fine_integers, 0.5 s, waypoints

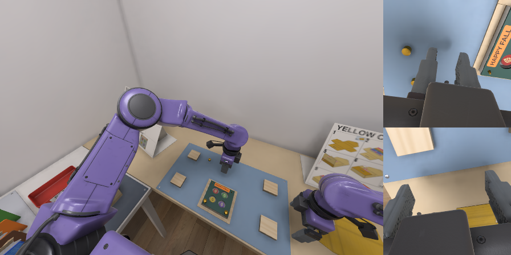R 387 -248 72, 0 0 -100, 100 -9 0, 94. L 505 15 60, -1 0 -100, -100 10 1, 27. Base. Camera 129 32 591, 71 29 -64, 38 -92 0
38659,-24843,7209,23242,21131,82,9400,50531,1518,6021,21068,-23210,-98,2692,0,0,0

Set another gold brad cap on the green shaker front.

38659,-24842,7201,23244,21136,73,9400,57012,3193,5122,21108,-23250,-24,2692,2,0,1
